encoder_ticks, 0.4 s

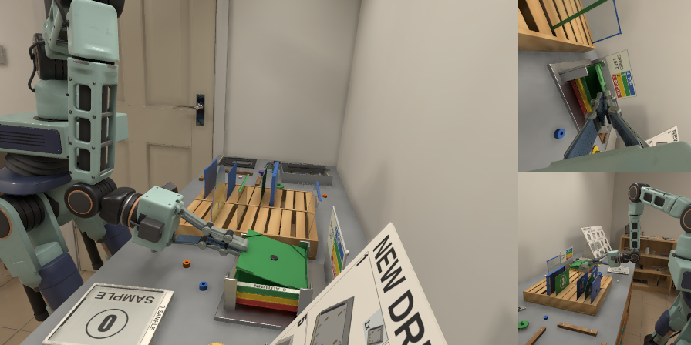R joints 42 66 -5 118 134 82 -89, 539 -250 882, 97 2 -24, 24 -2 97, 1. Torso joints 411. Base. Camera 628 -742 1178, -11 95 -29, 99 14 7
2530,2801,1994,3396,3575,2984,1035,1,411,0,0,2048

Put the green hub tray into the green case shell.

2526,2806,1994,3393,3581,2987,1022,14,411,0,0,2048
